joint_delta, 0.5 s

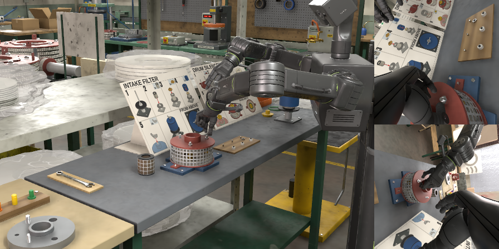R joints 96 59 -79 124 82 -57 -21, 491 -125 232, 53 -8 -84, 16 99 0, 72, tips 13 -3 104, 18 82 105, 4 81 105, -11 82 102, -23 82 89. L joints 108 39 -117 111 85 -34 2, 506 57 102, 18 6 -98, -35 94 0, 12, tips 14 -22 91, 14 -57 92, 5 -37 62, -8 -34 56, -18 -33 50. Torso joints 643. Base. Camera 388 1690 614, 11 -95 -28, -99 -12 1

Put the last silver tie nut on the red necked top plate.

R500500500499501500499499t500499500i500500499m500501500r500499500l500500500 L527465527633507501481501t500501500i500500500m500500500r500500500l500500499 B500500500
